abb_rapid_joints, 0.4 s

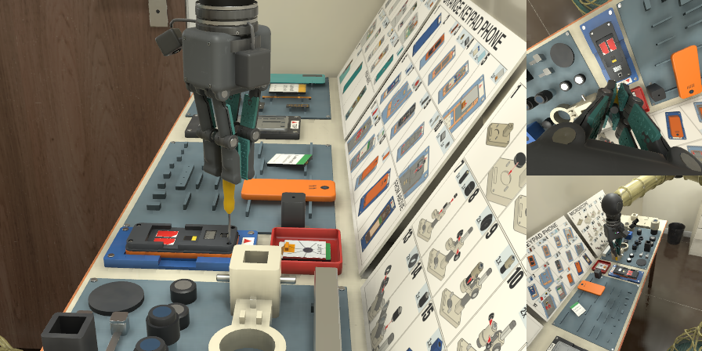R joints 95 48 79 118 -90 -83 -69, 639 -156 124, -1 -1 -100, 66 75 -1, 6. Torso joints 672. Base. Camera 726 -852 404, -7 92 -39, 100 7 0
MoveAbsJ [94.9,48.4,79.1,118.2,-90.0,-82.9,-69.2], vmax, fine, tool0;
g_MoveTo 6.2;
Set_torso [672.2];
Set_base [0.0,0.0,0.0];

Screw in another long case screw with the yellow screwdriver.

MoveAbsJ [94.0,48.5,79.5,117.9,-90.1,-82.6,-22.6], vmax, fine, tool0;
g_MoveTo 0.0;
Set_torso [674.7];
Set_base [-0.1,0.0,0.0];
